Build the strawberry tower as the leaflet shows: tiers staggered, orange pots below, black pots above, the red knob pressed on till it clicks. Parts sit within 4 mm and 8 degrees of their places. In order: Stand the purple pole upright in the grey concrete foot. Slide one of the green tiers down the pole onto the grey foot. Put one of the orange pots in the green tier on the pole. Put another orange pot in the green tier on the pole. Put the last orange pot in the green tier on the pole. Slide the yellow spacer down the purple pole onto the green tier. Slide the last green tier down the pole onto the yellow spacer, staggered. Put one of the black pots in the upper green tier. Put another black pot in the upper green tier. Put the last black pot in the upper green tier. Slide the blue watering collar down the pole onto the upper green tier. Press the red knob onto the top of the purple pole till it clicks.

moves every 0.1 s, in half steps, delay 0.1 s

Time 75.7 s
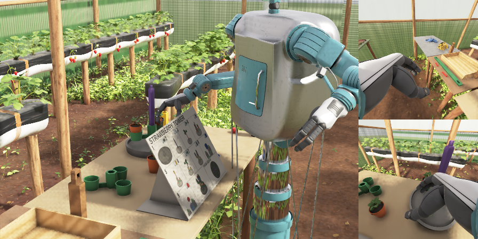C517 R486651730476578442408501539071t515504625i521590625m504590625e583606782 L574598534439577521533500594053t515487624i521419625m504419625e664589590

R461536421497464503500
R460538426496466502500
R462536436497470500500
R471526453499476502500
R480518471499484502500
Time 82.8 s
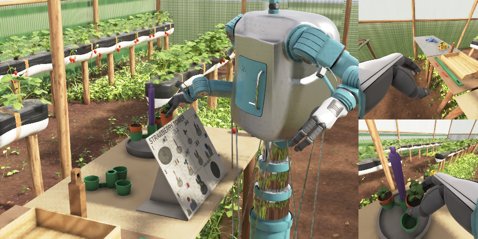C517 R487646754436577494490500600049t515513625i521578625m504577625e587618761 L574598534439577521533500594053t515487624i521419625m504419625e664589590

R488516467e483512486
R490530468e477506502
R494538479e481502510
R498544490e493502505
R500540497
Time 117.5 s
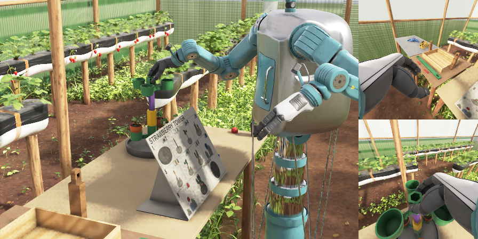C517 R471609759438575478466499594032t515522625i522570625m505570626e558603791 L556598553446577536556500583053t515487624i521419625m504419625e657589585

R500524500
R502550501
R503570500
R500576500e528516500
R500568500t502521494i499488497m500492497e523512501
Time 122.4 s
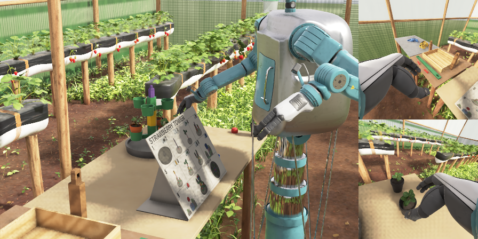C517 R504669816453588490478499598071t515504625i521589626m504590625e597597809 L556598552446577536556500583053t515487624i521419625m504419625e657589585

R484532494
R487526497
R491514498
hold
hold
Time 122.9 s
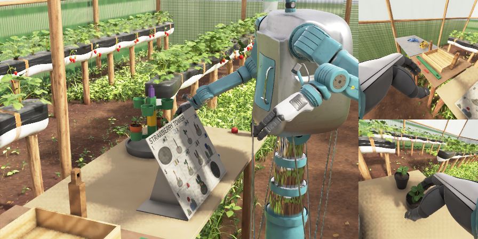C517 R499677814453588490478499598071t515504625i521589626m504590625e593604804 L556598552446577536556500583053t515487624i521419625m504419625e657589585

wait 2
Rt500504500i500496500m500495501
hold
Ri500496500m500495500
Rt500503500i500496500m500495500
Rt500503500i500496500m500495500
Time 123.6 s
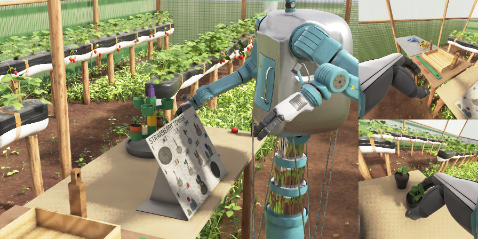C517 R499676814453588490478499598063t515507625i521586626m504585626e593604804 L556598552446577536556500583053t515487624i521419625m504419625e657589585

Rt500503500i500496500m500495500
Rt500503500i500495500m500494500
Rt500504500i500495500m500494500
Ri500495500m500494500
Rt500499500i500494500m500499500
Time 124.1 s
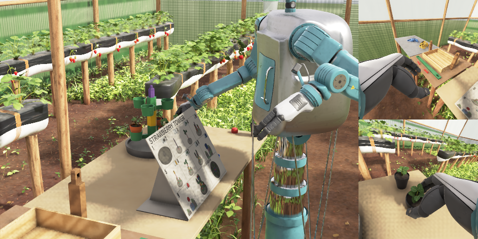C517 R499677814453588490478499598052t516511625i521579626m504577626e593604804 L556598552446577536556500583053t515487624i521419625m504419625e657589585

Rt500503499i500498499m500499499
Rt500508499i500497499m500498499
Rt500513499i500495499m500497499
hold
R500486500t501512499i499492499m500495499e498486512
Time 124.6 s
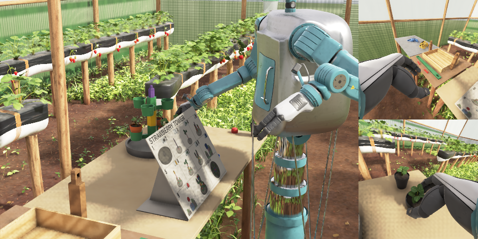C517 R499677814453588490478499598049t515512624i522577625m504575625e593604804 L556598552446577536556500583053t515487624i521419625m504419625e657589585

R500464500
R496440502500496500500
R489418501500490500500
R473406498500484500500e488434547
R454408496500478500500e471432541
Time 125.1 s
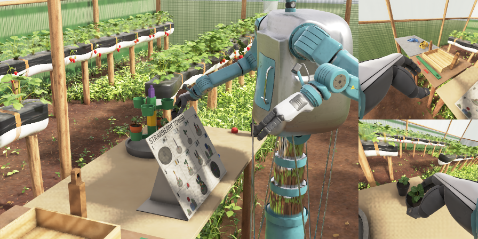C517 R498662814453588488473499596049t515512624i521577625m504575625e594596810 L556598552446577536556500583053t515487624i521419625m504419625e657589585

R439412496500476500500e463438532
R433412497500474500500e458442525
R434414495500474500500e458446520
R434414495500474500500
R434416495500474500500
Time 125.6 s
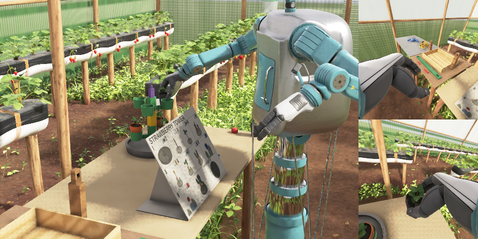C517 R480636812458588477450499586049t515512624i521577625m504575625e582578819 L556598552446577536556500583053t515487624i521419625m504419625e657589585

R433416497499474502500
R433416494499474502500
R433414494500474500500
R433416494500474500500
R431418490500474500500
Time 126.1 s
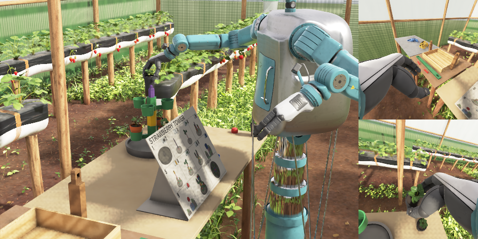C517 R462614811465588467431500572048t515512624i521577625m504575625e569576816 L556598552446577536556500583053t515487624i521419625m504419625e657589585

R428420480502474501500
R427424469502474501500
R427434456502474501500
R428444443500474503500
R432458431500474503500
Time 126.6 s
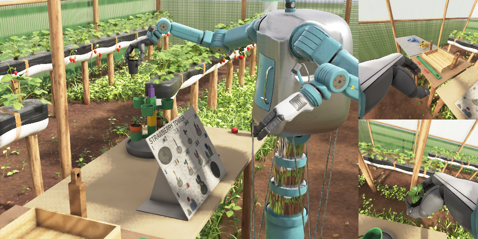C517 R443595801474587459415500553048t515512624i521577625m504575625e546574803 L556598553446577536556500583053t515487624i521419625m504419625e657589585

R438474418500474500500
R451490408500474500500
R466504402502474501500
R491520404502476501500
R516530407499476502500
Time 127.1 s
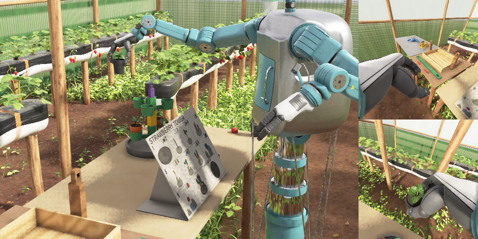C517 R432593779484588455406499533048t515512624i521577625m504575625e534571791 L556598552446577536556500583053t515487624i521419625m504419625e657589585

R540538414499474502500
R557542425500474500500e536542522
R566546435500474500500e543538530
R575548443498474499500
R576546448498474499500
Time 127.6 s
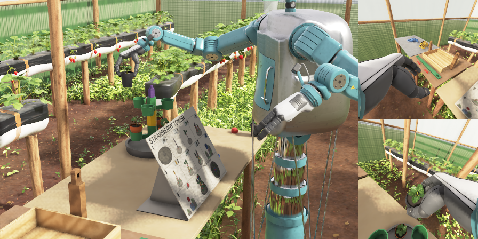C517 R446605758494588453400499510048t515512624i521577625m504575625e540582793 L556598552446577536556500583053t515487624i521419625m504419625e657589585

R572542453500476500500
R560536461500480500500
R543526473498486499500
R524514483498492499500
R509506495
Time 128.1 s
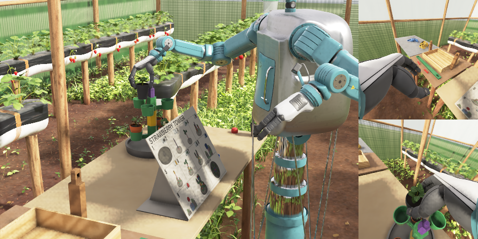C517 R462614747503588452400499492048t515512624i521577625m504575625e550589799 L556598552446577536556500583053t515487624i521419625m504419625e657589585

hold
hold
hold
hold
R510504485
R519512474
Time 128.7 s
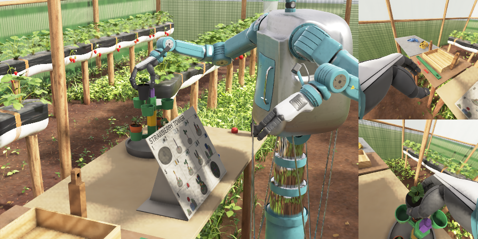C517 R463614747503588452400499492048t515512624i521577625m504575625e551589799 L556598552446577536556500583053t515487624i521419625m504419625e657589585

R520526472501498498500
R515534479
R509542486
R504544495
R500538500
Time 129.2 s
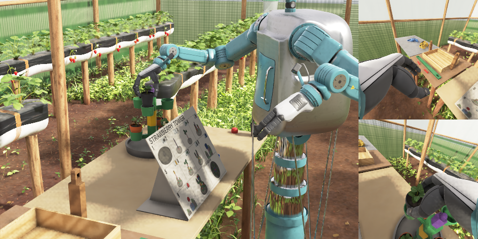C517 R467624741504588452400500491048t515512624i521577625m504575625e554593798 L556598552446577536556500583053t515487624i521419625m504419625e657589585

R500526500
R500520500
R502516501
hold
hold
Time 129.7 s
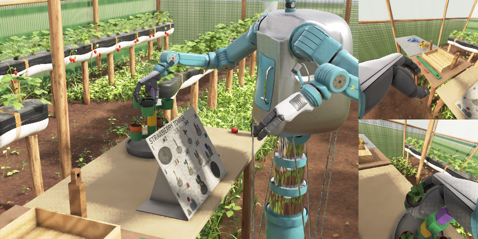C517 R467629741504588452400500491048t515512624i521577625m504575625e554595797 L556598552446577536556500583053t515487624i521419625m504419625e657589585

hold
Rt500506500i500496500m500498500
R500500500497502500500t501500500i500499500m500499500
Rt500499500i500501500m500501500
R500500500500500500500t500499500i500502500m500502500
Rt500498500i500502500m500503500
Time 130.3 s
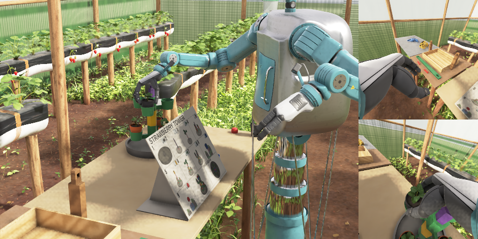C517 R467629741504587451400499492052t516510624i521578625m504576626e555595797 L556598552446577536556500583053t515487624i521419625m504419625e657589585

R500496500t500497500i500503500m500503500
R500478510t500493500i500509500m500511500
R498454522t500493500i500510500m500512500
R496426527500506500500t500497500
R494408523500512500500
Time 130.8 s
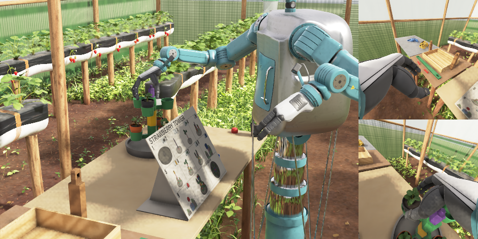C517 R466622744504587452400499492070t515503624i521588626m504588626e554593799 L556598552446577536556500583053t515487624i521419625m504419625e657589585

R487398503500522500500
R482402488499528502500
R478430521499532502500
R478466568497532500500
R483498597496534502500
